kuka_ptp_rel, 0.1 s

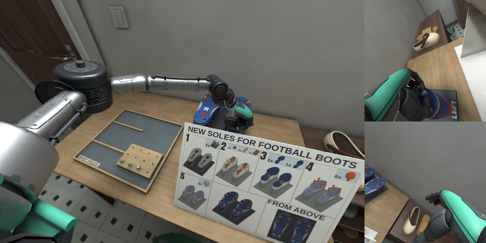R joints -2 128 37 88 117 -77 21, 481 -335 551, 0 0 -100, 100 0 0, 96, tips 15 -12 123, 21 106 124, 4 106 125, -13 107 122, -28 104 102. L joints 92 27 -99 84 94 -42 -11, 539 -29 132, 0 0 -100, -42 91 1, 8, tips 18 -30 107, 18 -62 108, 6 -44 65, -10 -40 58, -22 -40 53. Torso joints 258. Base. Head 20 39. Camera 128 29 554, 66 27 -71, 34 -94 -4

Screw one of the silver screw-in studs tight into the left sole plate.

R: PTP_REL {A1 -0.08, A2 0.02, A3 0.00, A4 -0.06, A5 0.01, A6 0.03, A7 -0.04}
L: PTP_REL {A1 -0.91, A2 0.14, A3 1.18, A4 2.67, A5 -10.65, A6 -3.10, A7 15.65}
L: GRIP(15.9)
L: SET_middle({middle_x 0.0, middle_y -1.0, middle_z 3.0})
L: SET_ring({ring_x 0.0, ring_y 0.0, ring_z 2.0})
L: SET_little({little_x 0.0, little_y 0.0, little_z 1.0})
